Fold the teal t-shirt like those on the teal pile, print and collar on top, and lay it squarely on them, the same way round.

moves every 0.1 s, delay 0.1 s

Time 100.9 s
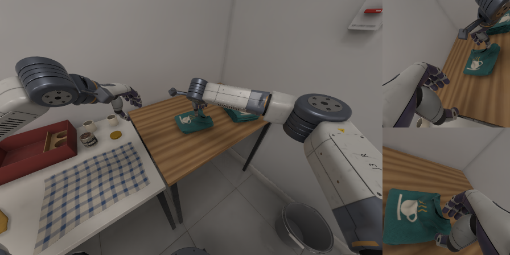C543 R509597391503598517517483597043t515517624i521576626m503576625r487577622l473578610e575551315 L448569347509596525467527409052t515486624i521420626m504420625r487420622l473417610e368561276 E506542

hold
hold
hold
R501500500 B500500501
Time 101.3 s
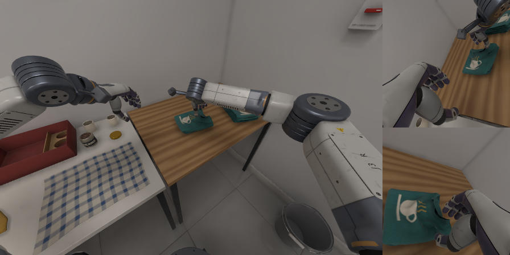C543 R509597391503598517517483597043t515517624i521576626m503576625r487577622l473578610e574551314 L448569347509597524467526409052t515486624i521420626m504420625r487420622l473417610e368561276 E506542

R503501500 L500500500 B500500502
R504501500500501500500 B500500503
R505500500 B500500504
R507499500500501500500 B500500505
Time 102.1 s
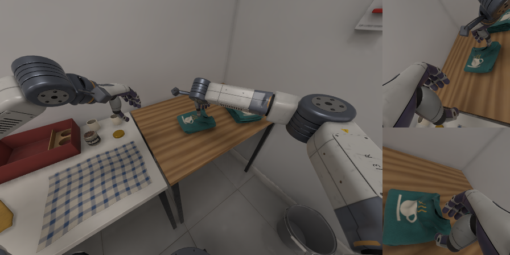C543 R513597391504598517520483597043t515517624i521576626m503576625r487577622l473578610e577551314 L448569347509597524467526409052t515486624i521420626m504420625r487420622l473417610e368561276 E506542

R513500499500502500500 B500500511
R514500498500502500500 B500500512
R516500498500503500500e512497496 B500500512
R517500498500503500500e510496497 B500500512
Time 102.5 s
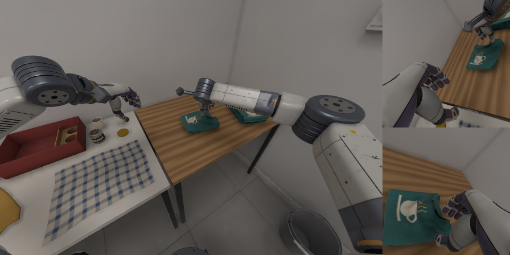C543 R518597390504598517522482596043t515517624i521576626m503576625r487577622l473578610e581552313 L448569347509597524467526409052t515486624i521420626m504420625r487420622l473417610e368561276 E506542

R518500498500503500500 B500500513
R519500497500503500500 B500500515
R520500497500504500500 B500500516
R521500497499504500500 B500500517
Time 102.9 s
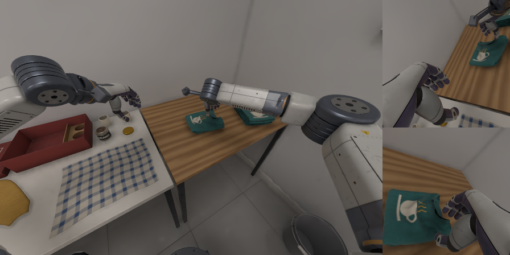C543 R525597390505598517526482595043t515517624i521576626m503576625r487577622l473578610e586551311 L448568347509597524467526409052t515486624i521420626m504420625r487420622l473417610e368561276 E506542

R522500496499504500500 B500500517
R523500496500504500500 B500500518
R524500495500504500500e517498492 B500500518
R525500495500504500500e518497491 B500500519
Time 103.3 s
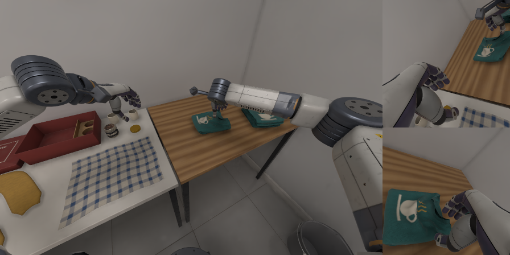C543 R534597388506598516531483593043t515517624i521576626m503576625r487577622l473578610e592551309 L448568347509597524467526409052t515486624i521420626m504420625r487420622l473417610e368561276 E506542

R526500494500504500500e519497490 B500500520
R526501493500504500500 B500500521
R527501492500505500500 B500500522
R527500492500505500500 B500500522
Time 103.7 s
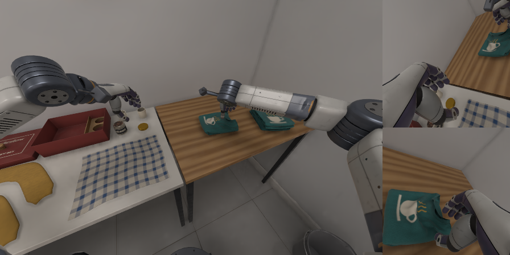C543 R544597386506598516537482591043t515517624i521576626m503576625r487577622l473578610e599550305 L448569347509597524467526409052t515486624i521420626m504420625r487420622l473417610e368561276 E506542

R527500492500505500500 B500500522
R528500491500505500500 B500500522
R529500490500505500500e518498487 B500500523
R530500489499505500500e518497486 B500500524
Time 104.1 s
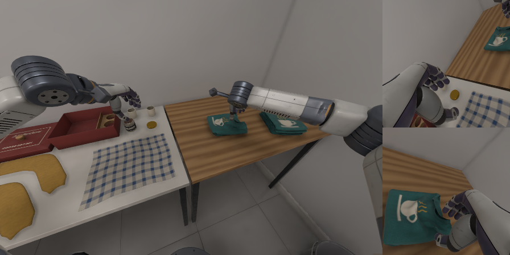C543 R555597382507598516543482589043t515517624i521576626m503576625r487577622l473578610e607551301 L448569347509597524467526409052t515486624i521420626m504420625r487420622l473417610e368561276 E506542

R529500489499505500500e517498486 B500500524
R529500489500505500500 B500500524
R530499488500506500500 B500500525
R530499487500506500500 B500500525
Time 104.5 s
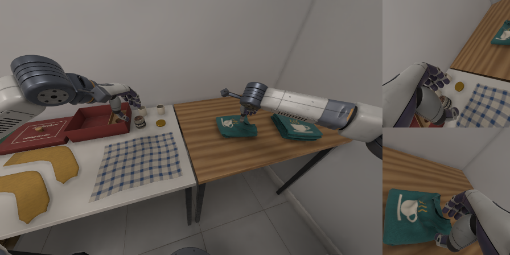C543 R567597378508599515549483585043t515517624i521576626m503576625r487577622l473578610e614550295 L448568347509597524467526409052t515486624i521420626m504420625r487420622l473417610e368561276 E506542

R529500486500505500500 B500500525
R529500485500505499500 B500500525
R529500485500506499500e516499482 B500500525
R529500484500506500500e516496480 B500500525
